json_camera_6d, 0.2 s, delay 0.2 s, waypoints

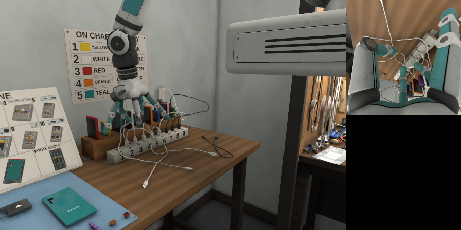R -120 21 763, 11 92 37, -34 -32 89, 43, tips 0 -36 139, 102 -34 138, 20 28 139, -10 14 133, -97 -32 142. Base. Camera 354, -1 -97 -23
{"arm": {"position": [-0.120, 0.021, 0.763], "rotation": [-0.934, 0.222, -0.279, -0.339, -0.316, 0.886], "gripper": 0.043, "thumb": [0.000, -0.036, 0.139], "index": [0.102, -0.034, 0.138], "middle": [0.020, 0.028, 0.139], "ring": [-0.010, 0.014, 0.133], "little": [-0.097, -0.032, 0.142]}, "base": [0.000, 0.000, 0.000]}

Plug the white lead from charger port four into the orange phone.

{"arm": {"position": [-0.092, 0.022, 0.752], "rotation": [-0.822, 0.278, -0.497, -0.558, -0.221, 0.800], "gripper": 0.034, "thumb": [0.000, -0.026, 0.132], "index": [0.113, -0.037, 0.129], "middle": [0.016, 0.022, 0.132], "ring": [-0.011, 0.015, 0.133], "little": [-0.113, -0.037, 0.129]}, "base": [0.000, 0.000, 0.000]}
